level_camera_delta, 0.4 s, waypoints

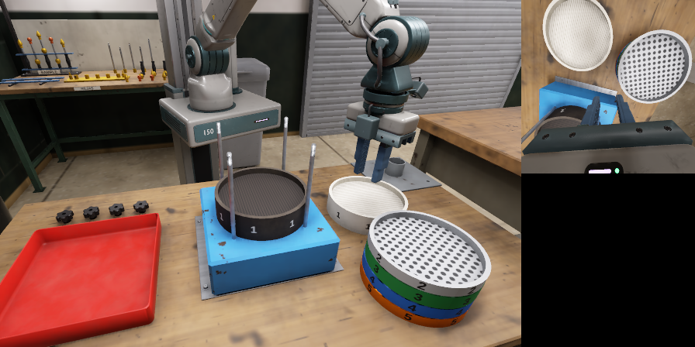R 207 261 465, 0 100 -1, 57 -1 -82, 30. Base. Camera 461, 0 50 87, 100 -1 0

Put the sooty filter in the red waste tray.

R381406557501518500500 B500500500
